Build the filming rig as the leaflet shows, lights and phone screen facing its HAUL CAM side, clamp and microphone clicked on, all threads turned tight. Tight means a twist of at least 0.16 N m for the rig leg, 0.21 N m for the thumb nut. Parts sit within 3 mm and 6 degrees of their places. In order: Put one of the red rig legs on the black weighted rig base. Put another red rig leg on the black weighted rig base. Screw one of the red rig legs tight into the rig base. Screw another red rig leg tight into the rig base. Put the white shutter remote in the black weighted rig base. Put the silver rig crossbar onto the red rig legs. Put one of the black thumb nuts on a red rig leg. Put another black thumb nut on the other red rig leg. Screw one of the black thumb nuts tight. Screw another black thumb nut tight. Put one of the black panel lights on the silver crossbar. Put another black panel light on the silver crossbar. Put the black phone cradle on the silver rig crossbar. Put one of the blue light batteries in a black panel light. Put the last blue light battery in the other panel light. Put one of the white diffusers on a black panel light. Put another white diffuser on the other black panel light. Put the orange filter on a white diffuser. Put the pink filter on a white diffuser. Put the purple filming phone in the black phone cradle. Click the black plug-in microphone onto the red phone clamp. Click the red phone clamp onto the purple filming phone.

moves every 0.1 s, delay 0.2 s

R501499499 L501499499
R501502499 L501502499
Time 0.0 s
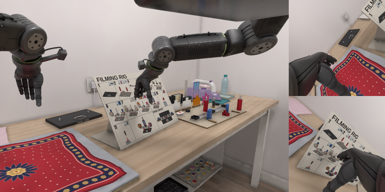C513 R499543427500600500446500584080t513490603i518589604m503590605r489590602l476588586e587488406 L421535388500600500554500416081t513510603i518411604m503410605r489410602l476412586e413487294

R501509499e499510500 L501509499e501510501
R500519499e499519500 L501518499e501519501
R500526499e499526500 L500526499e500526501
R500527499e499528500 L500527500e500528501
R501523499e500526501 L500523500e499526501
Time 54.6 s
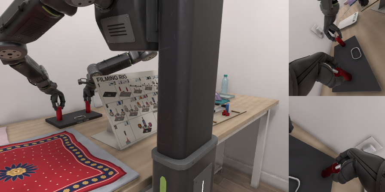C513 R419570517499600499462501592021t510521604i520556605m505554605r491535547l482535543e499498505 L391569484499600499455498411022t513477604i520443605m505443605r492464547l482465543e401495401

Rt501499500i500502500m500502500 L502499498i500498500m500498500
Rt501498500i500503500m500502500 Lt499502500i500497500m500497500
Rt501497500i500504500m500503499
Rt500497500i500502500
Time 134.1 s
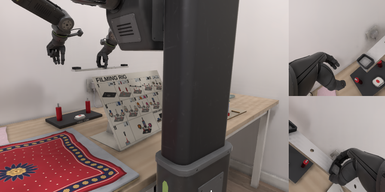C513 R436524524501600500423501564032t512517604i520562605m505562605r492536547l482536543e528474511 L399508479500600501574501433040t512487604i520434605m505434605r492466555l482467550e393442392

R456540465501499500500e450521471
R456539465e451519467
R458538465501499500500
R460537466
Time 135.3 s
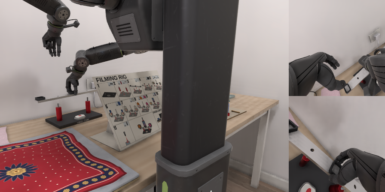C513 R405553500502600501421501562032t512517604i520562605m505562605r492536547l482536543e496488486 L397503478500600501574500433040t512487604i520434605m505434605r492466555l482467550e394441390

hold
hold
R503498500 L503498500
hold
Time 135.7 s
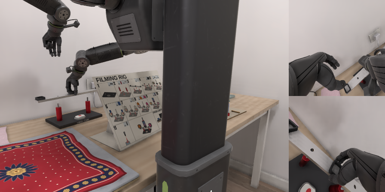C513 R405553500502600501421501562032t512517604i520562605m505562605r492536547l482536543e496488486 L397503478500600501574500433040t512487604i520434605m505434605r492466555l482467550e394441390

hold
hold
hold
R501507499499503500500
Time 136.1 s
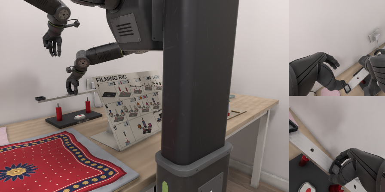C513 R405553500502600501421501562032t512517604i520562605m505562605r492536547l482536543e496488486 L397503478500600501574500433040t512487604i520434605m505434605r492466555l482467550e394441390

R500515498498505499500
R500518498498505499500
R500515498
R501512499
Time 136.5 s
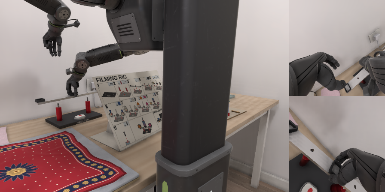C513 R405557500503600499424503565032t512517604i520562605m505562605r492536547l482536543e494490483 L397503478500600501574500433040t512487604i520434605m505434605r492466555l482467550e394441390

R502509500
R503505499 L503499500
R503502499
hold
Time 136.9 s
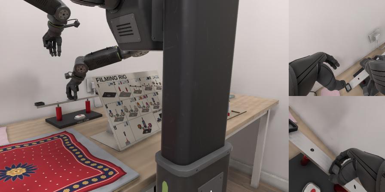C513 R404561500503600499425503566032t513517604i520562605m505562605r492536547l482536543e493492480 L397503478500600501574500433040t512487604i520434605m505434605r492466555l482467550e394441391

hold
hold
R502505500500500501500
R502511500t502522494i499489498m500489497
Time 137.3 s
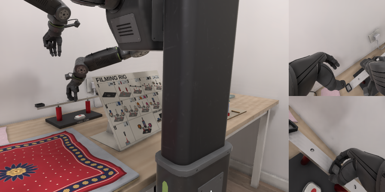C513 R404562499503600499425503566032t513517604i520562605m505562605r492536547l482536543e493492480 L398503478500600501574500433040t512487604i520434605m505434605r492466555l482467550e394441391

R502511500500499501500t500508499i500496500m500496499
Rt500499500i500501500m500501500
Rt500499500i500501500m500501500
R503499499t500499500i500502500m500502500
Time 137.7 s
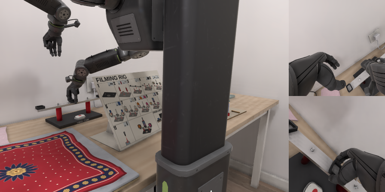C513 R404565500502600499424502565035t512515605i520563606m505563605r492536547l482536543e492494477 L398503478500600501574500433040t512487604i520434605m505434605r492466555l482467550e394441391

Rt500499500i500502500m500502500
R503497499t500494500i500505500m500505500r500500501l500499501
R503486500t500492500i500507500m500507500r500498503l500500502
R504472501t500494500i500504500m500504500r500499505l500499503e507486520
R512458505499501500500t500498500r500499503l501498505
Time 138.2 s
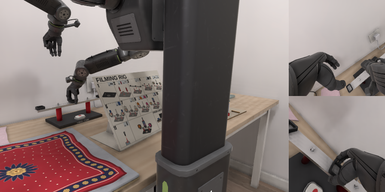C513 R404565499502600499424502565043t512511605i520567606m505568606r492535548l481535543e493493478 L398503478500600501574500433040t512487604i520434605m505434605r492466555l482467550e394441391

R524453512499503500500r500500502
R539459520500505500500r500500502l500500502
R551470527500506500500l500500502
R558479531500507500500r500500502e551490541
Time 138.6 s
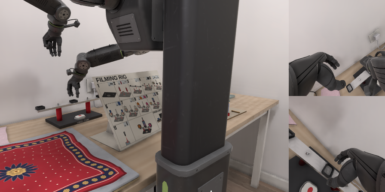C513 R408552502502600499425502566050t512508605i520570606m505570605r492534552l482533548e501487491 L397503478500600501574500433040t512487604i520434605m505434605r492466555l482467550e394441391

R560483532499507500500e553490536
R561485532499507500500r500500502e553490531
R560485533500507500500e554490526
R561485533500508499500e554489522
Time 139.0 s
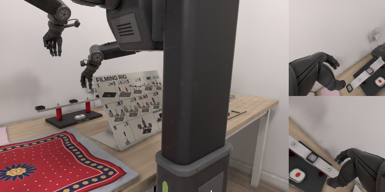C513 R426545512501600499430501572050t512508605i520570606m505570605r492534554l482533550e519484504 L398503478500600501574500433040t512487604i520434605m505434605r492466555l482467550e394441391

R560485533500508499500e553488518
R560486532500508499500e553488514
R557487531500507500500e551489510
R550488527500506500500
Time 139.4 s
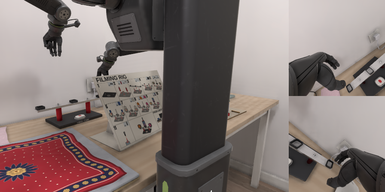C513 R445540522501600500437501578050t512508605i520570606m505570605r492534556l482533550e537480511 L398503478500600501574500433040t512487604i520434605m505434605r492466555l482467550e394441391

R540491521500505500500
R525494513
hold
hold
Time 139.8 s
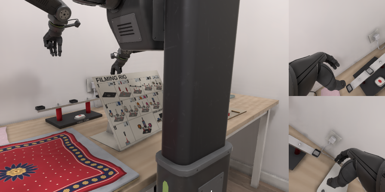C513 R461537531500600500442500582050t512508605i520570606m505570605r492534556l482533550e550478513 L398502478500600501574500433040t512487604i520434605m505434605r492466555l482467550e394441391

hold
R501499499
hold
R501497499 L501497499
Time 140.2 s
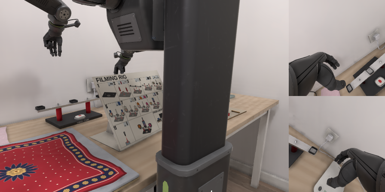C513 R463537532501600500443501582050t512508605i520570606m505570605r492534556l482533550e551477513 L398503478500600501574500433040t512487604i520434605m505434605r492466555l482467550e394441391

R501490499e498490500 L501491499e500493501
R501482499e498482500 L500483499e500484501
R501477499e498476500 L500478498e500478502
R501480499e498480500 L501480498e500480502
R501487499 L501487498
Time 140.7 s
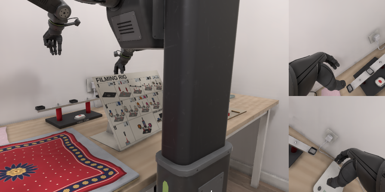C513 R463533532501600500443501582050t512508605i520570606m505570605r492534556l482533550e551473513 L398499479500600501574500433040t512487604i520434605m505434605r492466555l482467550e394436391

hold
hold
hold
B499499500
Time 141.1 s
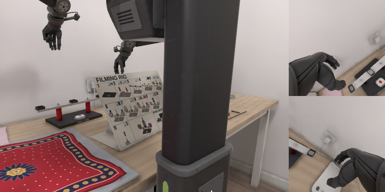C513 R463529532501600500443501582050t512508605i520570606m505570605r492534556l482533550e551470513 L398495478500600501574500433040t512487604i520434605m505434605r492466555l482467550e394433391

B497494500
L502498499 B494488501
L504498500500500500500 B491481502
B488474502
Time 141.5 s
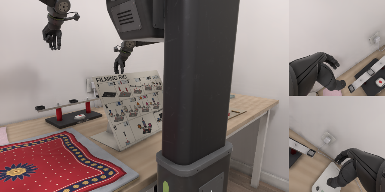C513 R464529532501600500443501582050t512508605i520570606m505570605r492534556l482533550e554470513 L398496478501600501574500433040t512487604i520434605m505434605r492466555l482467550e396433391

B485467502
B483461503
B480456504
B478451504
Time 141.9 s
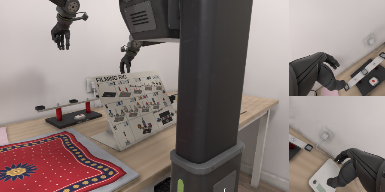C513 R476529535501600500442501582050t512508605i520570606m505570605r492534556l482533550e567470517 L411495481501600501575500433040t512487604i520434605m505434605r492466555l482467550e410433393

B475447504
B474443504
B472439505
B471436505
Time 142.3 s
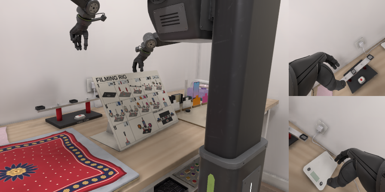C513 R499529540501600500441501581050t512508605i520570606m505570605r492534556l482533550e588470523 L435495485501600501575500434040t512487604i520434605m505434605r492466555l482467550e433433398

B469433505
B469432505
B469431506
L501499499 B469431506
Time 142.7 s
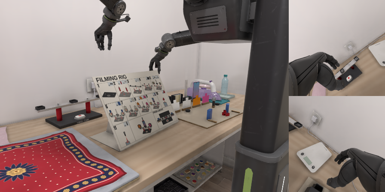C513 R523529546501600500440501580050t512508605i520570606m505570605r492534556l482533550e616470531 L460495491501600501576500435040t512487604i520434605m505434605r492466555l482467550e462433403

B468432505
B469433505
B470435505
B471437505
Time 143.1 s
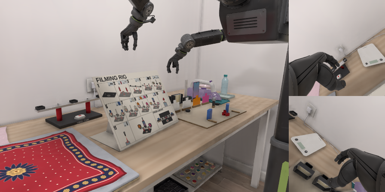C513 R551529554501600500439501579050t512508605i520570606m505570605r492534556l482533550e644470540 L489495497501600501577500437040t512487604i520434605m505434605r492466555l482467550e493433410

B473441505
B475444504
B477449504
B478453504
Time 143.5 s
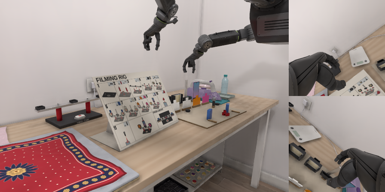C513 R577529561501600500438501578050t512508605i520570606m505570605r492534556l482533550e668470548 L515495503500600501578500438040t512487604i520434605m505434605r492466555l482467550e519433416

R499499498 B481459503
B484465503
B487471502
B489477502
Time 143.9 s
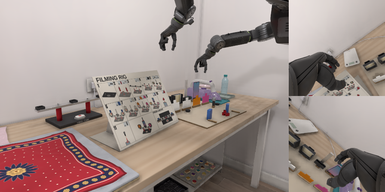C513 R595529567501600500437501578050t512508605i520570606m505570605r492534556l482533550e686470554 L534495508500600501579500438040t512487604i520434605m505434605r492466555l482467550e538433421

B492484501
B496491501
hold
hold
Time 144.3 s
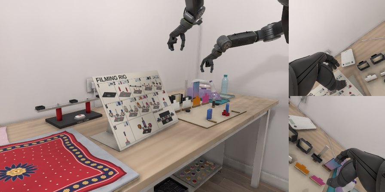C513 R604529569501600500437501577050t512508605i520570606m505570605r492534556l482533550e693470557 L543495511500600501579500439040t512487604i520434605m505434605r492466555l482467550e546433422

hold
hold
hold
hold
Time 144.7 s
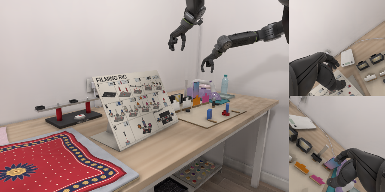C513 R603529569501600500437501577050t512508605i520570606m505570605r492534556l482533550e693470557 L542495510501600501579500439040t512487604i520434605m505434605r492466555l482467550e546433423

hold
hold
hold
R507512499500502500500i500501500 L504512502500497500500t500502500i500497500m500497500
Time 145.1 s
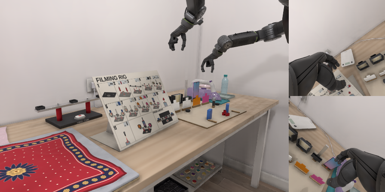C513 R604529569501600500437501577050t512508605i520570606m505570605r492534556l482533550e693470557 L543495510500600501579500439040t512487604i520434605m505434605r492466555l482467550e546433422

R514525499500504500500t501505500i500498500m500497500r500500499 L509526506500494500500
R523542499500507500500t500502500m500498500r499500500 L515544510500491500500m500498500
R528552499500509500500t500503500i500499500 L518554513500488500500e505525539
R531559499500510501500t500507499i500497499m500496499r500500498l500500498 L520561515500487500500e508531544
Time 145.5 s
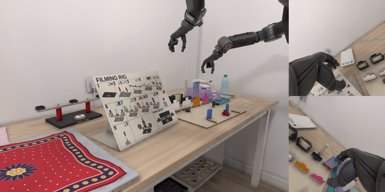C513 R606534569501600500439501579047t513510605i520570606m505569606r492534555l482533550e695473556 L544500511501600501582500442044t512489604i520432605m506432605r492466555l482467550e546436427

R532561498501511501500t500500499i500499500m500499500r501500500l500499500 L520563515500486501500e511535545
R532560498501511500500t500498500m500501500r500500501l500500501 L521564514500486501500e514538544
R531558498501510500500i500501500m500502500e505518492 L521564514500486501500e518541543
R527550498500508500500e504521490 L521564514501486500500e521544541
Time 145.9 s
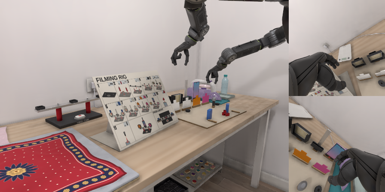C513 R615553569500600500448500585041t513513604i520567605m505567605r492534555l482533549e699482553 L550520517501600500589499455045t512489604i520432605m506432605r492466555l482467550e549447441

R521540498500506500500 L520564515501486500500e525547538
R513525498500504500500 L520564515501486500500e529550535
L520564515500486500500e534550533
L520563514500486501500e540550533
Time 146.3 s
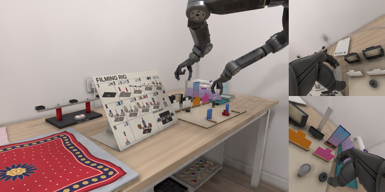C513 R624569569500600500456500590045t512511605i520568605m505568605r491534556l482533551e700488550 L557541522500600500595500470045t512489604i520432605m506432605r492466555l482467550e556462454

L519560513500487501500
L517552511501489501500
L514541509501491500500
L508526505
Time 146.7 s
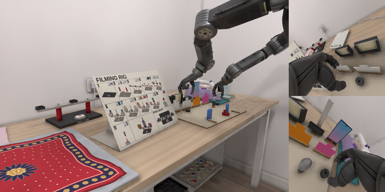C513 R625571569500600500457500590045t512511605i520568605m505568605r491534556l482533551e701488550 L563562527500600499599500485045t512489604i520432605m506432605r492466555l482467550e569478464

hold
hold
hold
hold
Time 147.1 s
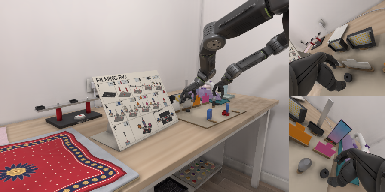C513 R625571569500600500457500590045t512511605i520568605m505568605r491534556l482533551e700488550 L566571529500600500600500491045t512489604i520432605m506432605r492466555l482467550e575483466

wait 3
L499499498
R499499498
hold
hold
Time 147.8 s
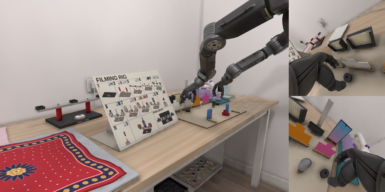C513 R625571569500600500457500590045t512511605i520568605m505568605r491534556l482533551e700488550 L566571529500600500600500491045t512489604i520432605m506432605r492466555l482467550e575483466

hold
R499514497500501500500 L500514498500499500500
R498528496 L501528499
R498538496 L501538499
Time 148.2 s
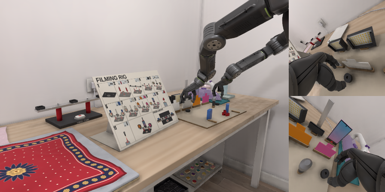C513 R624572569500600500457500590045t512511605i520568605m505568605r491534556l482533551e700489550 L565572529500600500600500491045t512489604i520432605m506432605r492466555l482467550e576484466

R499537497t500503500i500497500m500497500 L501537499t500497500i500503500m500503500e536534501
R500526498t500509500i500492500m500492500 L501526498t500491500i500508500m500509500e528526499
Rt500512500i500488500m500488500 Lt500488500i500512500m500512500e517517498
Rt500512500i500488500m500488500 L500504497t500489500i500512500m500511500
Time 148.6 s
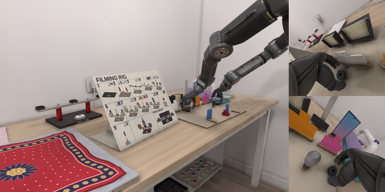C513 R624584568500600499458501591034t512516605i520563605m505563605r491534556l482533551e696495546 L566584529501600499600499492034t512484604i520437605m506438605r492466555l482467550e586494466

Rt500503499i500498499m500498499r500500499l501500499 Lt501498500i500502500m500502500
Rt501507498i499498499m500498499r500500497l501500498 Lt501495498i500501499m500503498r500500498l500500498
Rt501508497 Lt501494498i500500499
Ri500497500m500496499l501500498 Lt500494499i500502499m500504499r500500498
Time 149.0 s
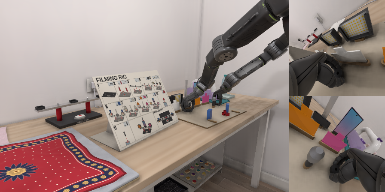C513 R624585568500600500458500591023t513522604i520557605m505558605r491534554l482533549e695496545 L566585529500600500600500492024t513479604i520443605m506442605r492466554l482467549e587496466

Rt500506499i500496499r500500498l501500498 Li500503500r500500498l501500498
Rm500495498r500500498 Lr500500498
R500496499r500500498l500500498 L500497498r500500498l500500498
R500484499t500507499r500500498l500500498 L500486498
